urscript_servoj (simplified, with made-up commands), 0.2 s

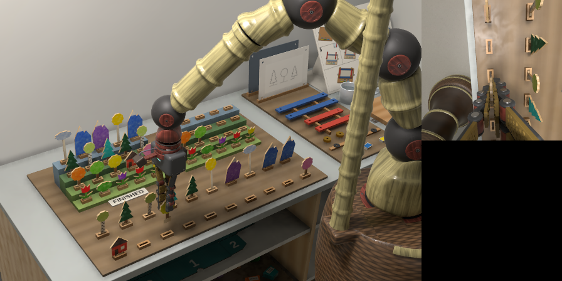R joints -71 21 29 89 1 40 141, 221 558 117, 0 1 -100, 94 33 0, 3. Torso joints 257. Base. Camera -1031 849 1155, 80 -26 -55, -28 -96 4
servoj([-1.2375, 0.3729, 0.5139, 1.5478, 0.0095, 0.6961, 2.4662])
rq_move(249)
set_torso([0.257])
set_base([0.000, 0.000, 0.0000])

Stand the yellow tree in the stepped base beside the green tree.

servoj([-1.1833, 0.3218, 0.4969, 1.5723, 0.0102, 0.7472, 2.4124])
rq_move(255)
